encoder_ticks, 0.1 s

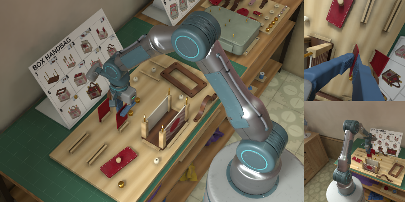R joints -12 33 106 0 41 91, 551 116 112, 0 1 -100, 98 20 0, 3. Torso joints 176. Camera -260 774 1404, 45 -46 -76, -71 -70 0
1906,2422,3256,2052,2509,3081,3,176

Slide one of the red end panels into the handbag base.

1906,2366,3251,2052,2572,2928,0,176
